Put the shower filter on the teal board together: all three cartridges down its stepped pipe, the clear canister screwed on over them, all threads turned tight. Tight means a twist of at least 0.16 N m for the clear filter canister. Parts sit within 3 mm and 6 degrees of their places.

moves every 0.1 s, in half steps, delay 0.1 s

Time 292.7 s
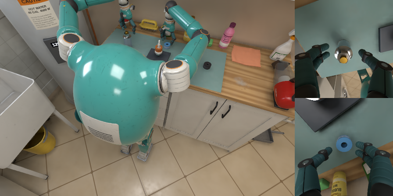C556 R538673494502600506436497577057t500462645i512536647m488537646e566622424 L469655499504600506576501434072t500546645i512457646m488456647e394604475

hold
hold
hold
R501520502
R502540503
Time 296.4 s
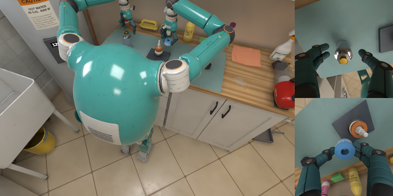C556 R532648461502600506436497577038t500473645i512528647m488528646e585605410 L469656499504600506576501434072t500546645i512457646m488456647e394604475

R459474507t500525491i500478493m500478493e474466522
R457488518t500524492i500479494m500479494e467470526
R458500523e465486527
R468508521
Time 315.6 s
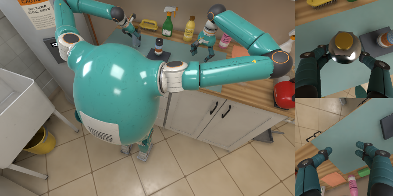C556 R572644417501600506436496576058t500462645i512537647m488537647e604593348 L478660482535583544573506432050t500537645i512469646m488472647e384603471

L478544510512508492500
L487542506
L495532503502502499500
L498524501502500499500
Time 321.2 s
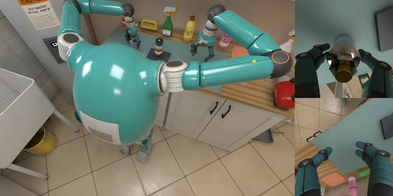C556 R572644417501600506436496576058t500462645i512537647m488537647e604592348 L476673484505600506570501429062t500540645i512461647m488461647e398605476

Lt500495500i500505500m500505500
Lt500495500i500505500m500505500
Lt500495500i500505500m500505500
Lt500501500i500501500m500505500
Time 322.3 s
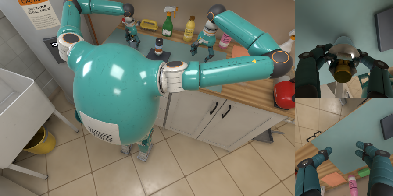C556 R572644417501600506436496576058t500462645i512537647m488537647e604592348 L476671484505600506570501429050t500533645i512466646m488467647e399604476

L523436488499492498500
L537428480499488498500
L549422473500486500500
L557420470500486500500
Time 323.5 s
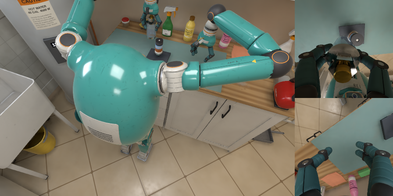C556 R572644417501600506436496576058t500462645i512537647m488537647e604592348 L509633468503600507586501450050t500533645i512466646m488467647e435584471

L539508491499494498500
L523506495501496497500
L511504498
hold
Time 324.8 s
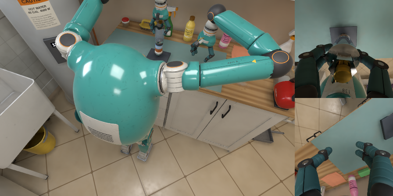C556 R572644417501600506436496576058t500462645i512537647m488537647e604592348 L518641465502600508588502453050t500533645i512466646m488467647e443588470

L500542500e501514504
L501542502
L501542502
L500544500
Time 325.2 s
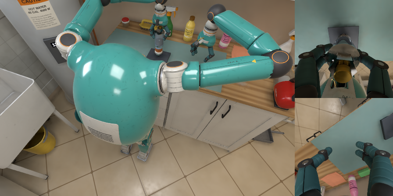C556 R572644417501600506436496576058t500462645i512537647m488537647e604592348 L519649466502600508588502453050t500533645i512466646m488467647e443592471

L500534500
L500526500
L500520500
L500516500500506500500
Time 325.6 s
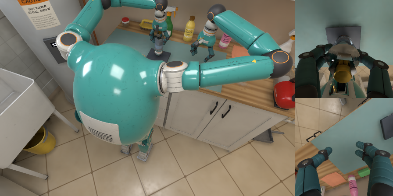C556 R572644417501600506436496576058t500462645i512537647m488537647e604592348 L519656465502600508588502453050t500533645i512466646m488467647e443596472

L498508501500544500500
L497504502502586499500
L497504502502606499500e482510509
L497504502502612499500
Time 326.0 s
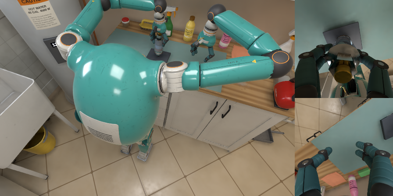C556 R572644417501600506436496576058t500462645i512537647m488537647e604593348 L518658465506600506553502416050t500534645i512466646m488468646e440598473

L498504504502612499500
L498504504500610500500
L498504504500610500500e495512503
L498504504502612499500
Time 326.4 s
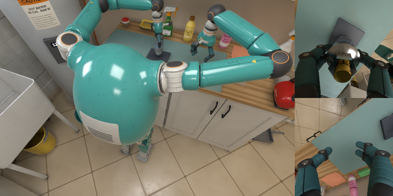C556 R572644417501600506436496576058t500462645i512537647m488537647e604593348 L518658466509600500484502401049t500533645i512466646m488467646e438601474

L498504504502612499500
L501504504503612501500
L501504504502612499500
L499504503502612499500e514506496
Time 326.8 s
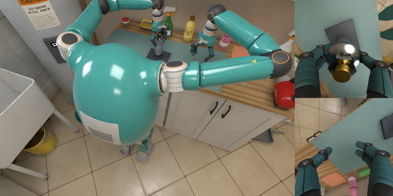C556 R572644417501600506436496576058t500462645i512537647m488537647e604593348 L518658466506600494417502444049t500533645i512466646m488467647e440604474

L501504502502612499500
L501504502502610499500
L501504502502612499500
L501504502502612499500e520502494
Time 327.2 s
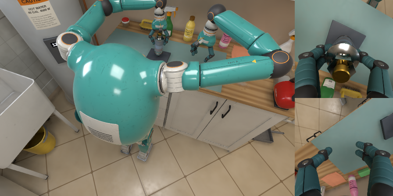C556 R572644417501600506436496576058t500462645i512537647m488537647e604592348 L518658467500600491403502522049t500533645i512466646m488467647e444605473

L502504499501612497500
L502504499501612497500
L502504499502612499500
L501504497500610500500e511498495
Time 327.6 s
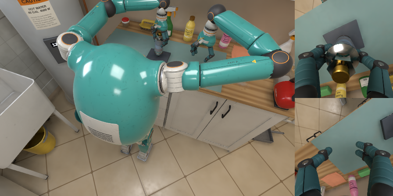C556 R572644417501600506436496576058t500462645i512537647m488537647e604593348 L519658467494600494450502587049t500533644i512466646m488467647e448606471

L499504498500612500500
L498504497500612500500
L498504497500610500500e499500498
L498504497500612500500
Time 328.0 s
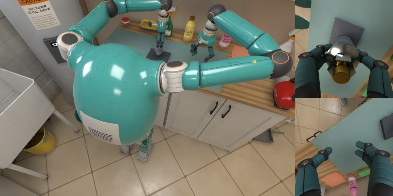C556 R572644417501600506436496576058t500462645i512537647m488537647e604593348 L519658466492600502539502592049t500533645i512466646m488467647e449605471

L496504498500610500500
L496504498500610500500e487500506
L494504499500612500500
L494504499500604500500
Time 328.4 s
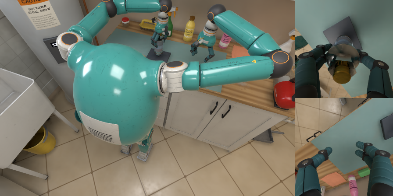C556 R572644417501600506436496576058t500462645i512537647m488537647e604593348 L519658466495600507590502543049t500533645i512466646m488467647e448605471

L496504501500564500500
L496504501500524500500
hold
hold
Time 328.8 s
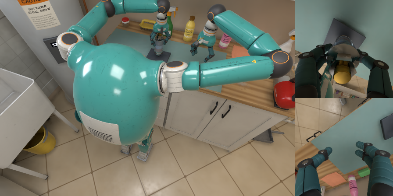C556 R572644417501600506436496576058t500462645i512537647m488537647e604593348 L519658465498600508600502505049t500533645i512466646m488467647e446605472

L500500500500500500500
hold
hold
hold
L500500500
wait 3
Lt500467488i500529492m500528491
Lt500484496i500514497m500514497
Lt500501500i500500501m500500501
Lt500501500i500498500m500499500
Lt500502500i500497500m500497500
Lt500503500i500497500m500497500
Lt500504500i500496500m500495500
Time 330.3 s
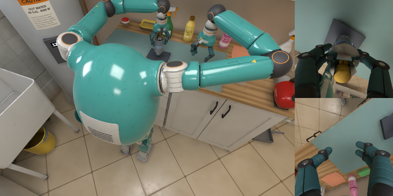C556 R572644417501600506436496576058t500462645i512537647m488537647e604593348 L519658465498600508600502505056t500537645i512463647m488464647e446605472

Li500498500
Lm500498500
L498502501499470498500t500501501
L497504502499426496500
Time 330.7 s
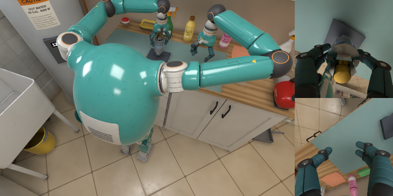C556 R572644417501600506436496576058t500462645i512537647m488537647e604593348 L519658465498600508599501513062t500540645i512461647m488461647e446605472

L497504502500398493500
L498502501500392493500
L500500500498390494500
L502500499498390494500e500496500
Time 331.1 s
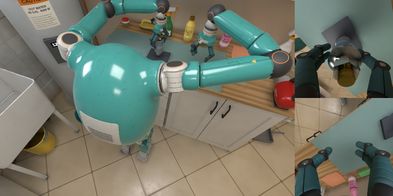C556 R572644417501600506436496576058t500462645i512537647m488537647e604593348 L519659466498600507569497572062t500540646i512461647m488461647e446607472

L500500500498388494500
L498500501499388496500
L500502500498388497500
L500500500498388497500
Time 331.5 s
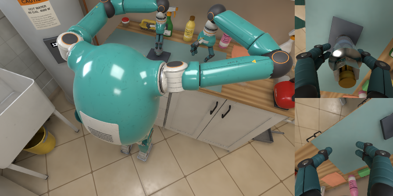C556 R572644417501600506436496576058t500462645i512537647m488537647e604593348 L519659466498600504483496598062t500540646i512461647m488461647e446607472

L500500500501390497500e498498501
L501500502501390497500
L500500500499390498500
L498500501499390498500
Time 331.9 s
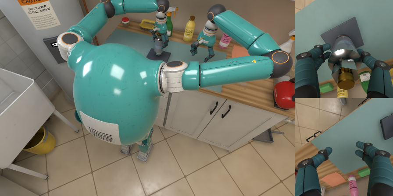C556 R572644417501600506436496576058t500462645i512537647m488537647e604593348 L519659466498600503422497562062t500540646i512461647m488461647e446607472

L500500500499390498500e497496499
L500500500499388498500
L500500500500390500500
L500502500500388500500
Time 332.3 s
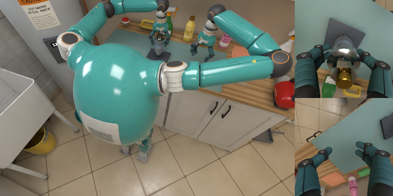C556 R572644417501600506436496576058t500462645i512537647m488537647e604593348 L519659466498600501403498475062t500540646i512461647m488461647e445607472

L500500500502388499500e498494501
L500500500502390499500
L500500500502388499500
L500500500500388500500
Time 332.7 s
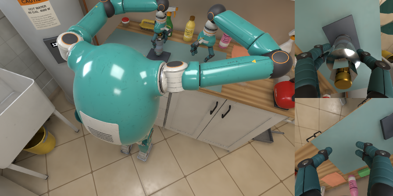C556 R572644417501600506436496576058t500462645i512537647m488537647e604593348 L519659466498600501453500412062t500540646i512461647m488461647e445606473

L499500503500418500500
L500500500500462500500
L500500500
hold
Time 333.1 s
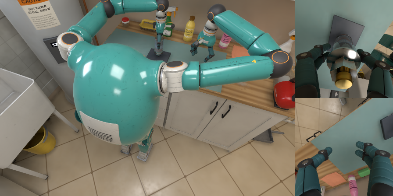C556 R572644417501600506436496576058t500462645i512537647m488537647e604593348 L519659466498600501489500401062t500540646i512461647m488461647e445606473

Lt500499500i500501500m500501500
Lt500495500i500505500m500505500
hold
Lt500495500i500505500m500505500
Lt500495500i500505500m500506500
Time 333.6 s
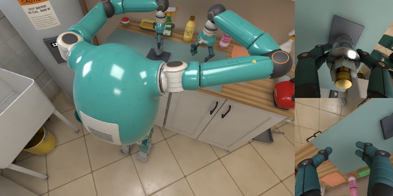C556 R572644417501600506436496576058t500462645i512537647m488537647e604593348 L519659466498600501489500401054t500536646i512465647m488465647e445606473

Lt500500499i500501500m500501500
Lt500486497i500511498m500511498
Lt500472491i500521495m500521494
Lt500463486i500528492m500528491
L500500500500528500500
L500498500500574500500t500464486i500529491m500528491e500494500
L500498500500602500500
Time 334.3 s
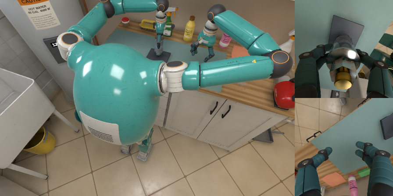C556 R572644417501600506436496576058t500462645i512537647m488537647e604593348 L519659466498600501473500404049t500533645i512467646m488467646e445606473

L500498500498612501500
L500498500498614501500
L500500500498612501500
L502500499498612501500e502498499
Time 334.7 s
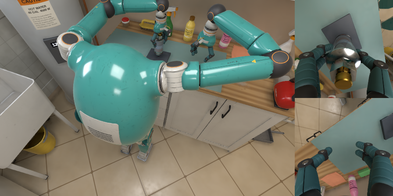C556 R572644417501600506436496576058t500462645i512537647m488537647e604593348 L518659466498600501411499454049t500533645i512467646m488467646e445607473

L502498499498612501500
L501498497498612501500
L501500497498612501500
L501500497498612501500e502498499
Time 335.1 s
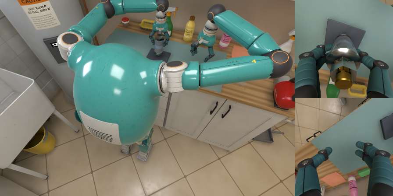C556 R572644417501600506436496576058t500462645i512537647m488537647e604593348 L519659466498600501406498534049t500533645i512467646m488467646e445608473

L501498497498614501500
L499498498498614501500
L498500497498612501500
L498500497498614501500e502498499
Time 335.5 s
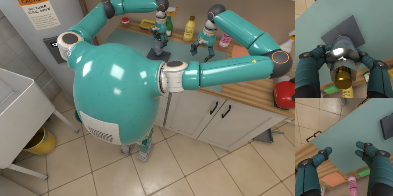C556 R572644417501600506436496576058t500462645i512537647m488537647e604593348 L519659466499600501463499593049t500533645i512467646m488467646e445608473

L498498497498614501500
L498498497500612500500
L498500497500612500500
L496500498498612501500e500498500
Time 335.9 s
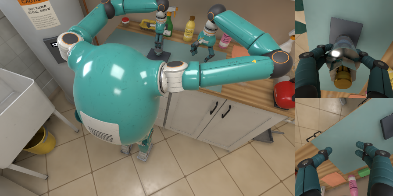C556 R572644417501600506436496576058t500462645i512537647m488537647e604593348 L519659466499600501544499590049t500534645i512467646m488468646e445609473

L496500498498614501500
L496500498498612501500
L497498499498612501500
L497498499499584503500
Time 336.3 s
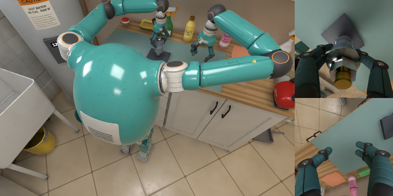C556 R572644417501600506436496576058t500462645i512537647m488537647e604593348 L519659466499600501599501517049t500534645i512467646m488467646e445609473

L497498499501538502500
L497498499500510500500
hold
Lt500466487i500527492m500527492
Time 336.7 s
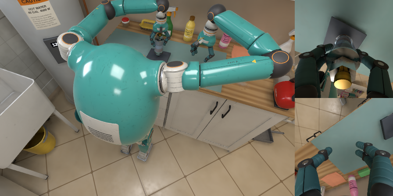C556 R572644417501600506436496576058t500462645i512537647m488537647e604593348 L519659466499600501600501500050t500534645i512467647m488467647e445609473

Lt500483496i500513498m500513498
Lt500501500i500500501m500500501
Lt500502500i500499500m500499500
Lt500502500i500497500m500497500
Lt500502499i500496499m500496499
Lt500503500i500495500m500495500
Lt500504500i500497500
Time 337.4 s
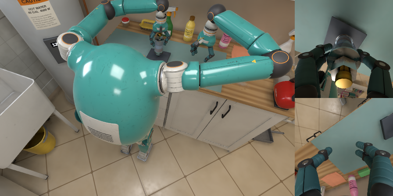C556 R572644417501600506436496576058t500462645i512537647m488537647e604593348 L519659466498600501600502500058t500538645i512463647m488464647e445609473

Lt500502501
L498500501500472500500e500492500
L500500500501432502500
L500500500503404501500
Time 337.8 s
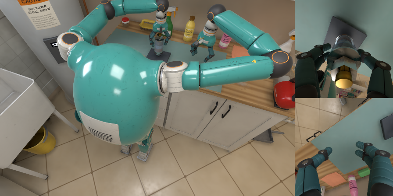C556 R572644417501600506436496576058t500462645i512537647m488537647e604593348 L519659466498600501599502515063t500541646i512461647m488461647e445608472

L500502500502396499500
L498500501502396499500
L500500500500398500500e500494500
L500500500500396500500
